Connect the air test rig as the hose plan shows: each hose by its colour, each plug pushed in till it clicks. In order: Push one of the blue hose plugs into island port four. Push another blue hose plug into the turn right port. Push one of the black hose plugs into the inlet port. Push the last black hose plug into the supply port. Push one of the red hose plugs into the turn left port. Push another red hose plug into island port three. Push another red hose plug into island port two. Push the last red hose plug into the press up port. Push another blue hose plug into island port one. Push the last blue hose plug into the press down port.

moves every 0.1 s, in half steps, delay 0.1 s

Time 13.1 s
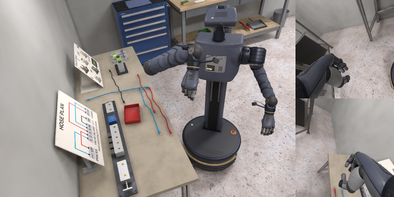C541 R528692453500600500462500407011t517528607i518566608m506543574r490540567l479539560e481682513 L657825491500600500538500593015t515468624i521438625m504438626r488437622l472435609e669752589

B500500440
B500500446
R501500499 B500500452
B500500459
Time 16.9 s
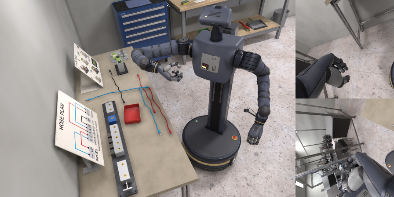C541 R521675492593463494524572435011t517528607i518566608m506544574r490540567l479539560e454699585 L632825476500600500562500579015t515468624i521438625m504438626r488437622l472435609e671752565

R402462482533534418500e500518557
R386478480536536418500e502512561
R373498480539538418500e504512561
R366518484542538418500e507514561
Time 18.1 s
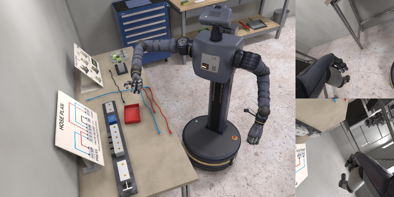C541 R442705493441479422574525438011t517528607i518566608m506544574r490540567l479539560e460704623 L632825476500600500562500579015t515468624i521438625m504438626r488437622l472435609e671752565

R470630582544528427500e522486548
R479626595546528426500
R478616615544532427500
R477602635544538430500
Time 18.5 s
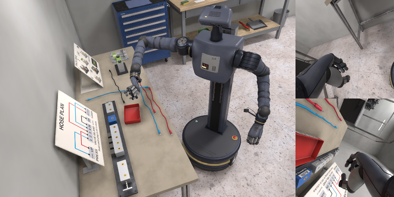C541 R435735513431539439568507427011t517528607i518566608m506544574r490540567l479539560e465701634 L632825476500600500562500579015t515468624i521438625m504438626r488437622l472435609e671752565

R484586648541540430500
R498568649537540431500 L500500500
R512550641533538435500
R524534627528536439500
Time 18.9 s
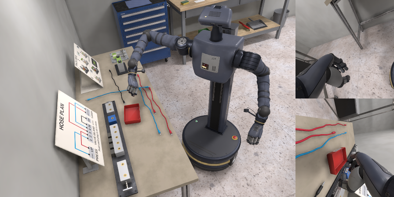C541 R434754545451583474546500411011t517528607i518566608m506543574r490540567l479539560e474695646 L632825476500600500562500579015t515468624i521438625m504438626r488437622l472435609e671752565

R533518613524532443500
R540506599518530446500
R542496587515528448500
R539488575512524454500
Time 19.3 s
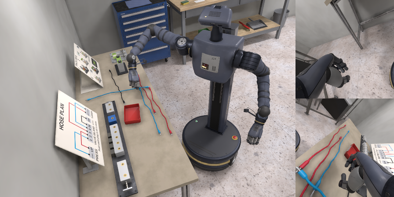C541 R444758569487599496524499403011t517528607i518566608m506543574r490540567l479539560e483689655 L632825476500600500562500579015t515468624i521438625m504438626r488437622l472435609e671752565

R537484564510520461500
R535482552507518466500e528474515
R531480542504516469500
R525480534503512473500
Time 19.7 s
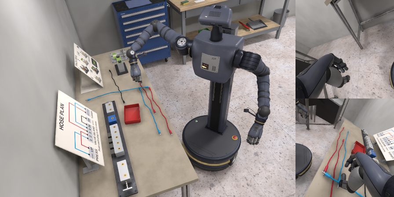C541 R454754584518598501508500400011t517528607i518566608m506544574r490540567l479539560e492682661 L632825476500600500562500579015t515468624i521438625m504438626r488437622l472435609e671752565

R522482526502510479500
R516486521502508485500
R512490513500504489500
R507494507500502494500
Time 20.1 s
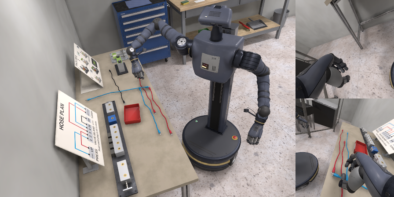C541 R458751588529596501502500400011t517528607i518566608m506543574r490540567l479539560e495681662 L632825476500600500562500579015t515468624i521438625m504438626r488437622l472435609e671752565

hold
hold
hold
R500538500500500497500
R501576499
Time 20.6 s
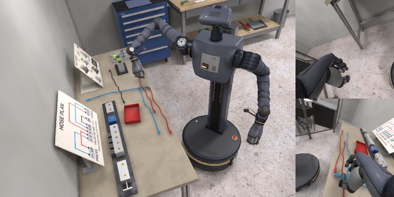C541 R458750589530595501502500400011t517528607i518566608m506544574r490540567l479539560e495681663 L632825476500600500562500579015t515468624i521438625m504438626r488437622l472435609e671752565

R500584497
R497566500
R501538501
R503516500
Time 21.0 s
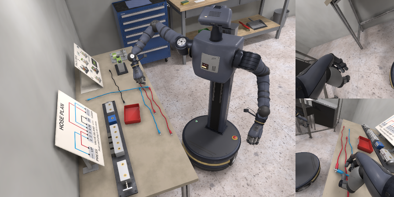C541 R458766588532595501502500400011t517528607i518566608m506544574r490540567l479539560e490684660 L632825476500600500562500579015t515468624i521438625m504438626r488437622l472435609e671752565

hold
hold
hold
R499520493500506500500
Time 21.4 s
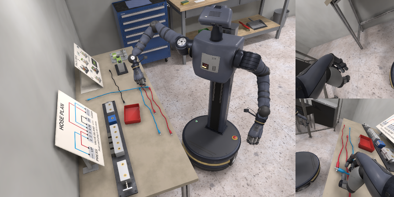C541 R459768588532595501502500400011t517528607i518566608m506544574r490540567l479539560e489685659 L632825476500600500562500579015t515468624i521438625m504438626r488437622l472435609e671752565

R499540487499510501500
R500542489
R500532494
R500518497
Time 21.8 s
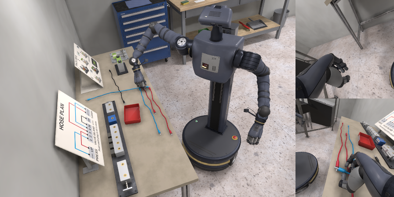C541 R458774587531595499497499400011t517528607i518566608m506543574r490540567l479539560e487686658 L632825476500600500562500579015t515468624i521438625m504438626r488437622l472435609e671752565

hold
R500500500
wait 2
Rt500505500i500495500
hold
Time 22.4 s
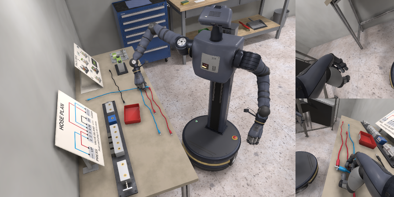C541 R458777586531595499497499400011t517528607i518566608m506543574r490540567l479539560e486687657 L632825476500600500562500579015t515468624i521438625m504438626r488437622l472435609e671752565

Ri501495500
Ri501494500
Rt500501500
Rt500501500i500494500
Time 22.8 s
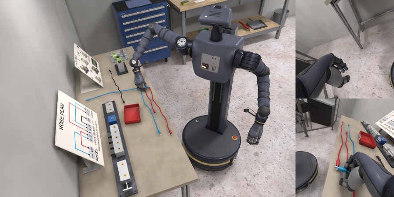C541 R458777586531595499497499400004t517533607i518560608m506543574r490540567l479539560e486687657 L632825476500600500562500579015t515468624i521438625m504438626r488437622l472435609e671752565

Rt500502498i500496497r500500499l500500499
Rt501511493i502488492m500500498r500500497l500500498
Rt503520487i505482486m500500497l500500497
Rt503522486i504481486m500500497r500500497l501500497
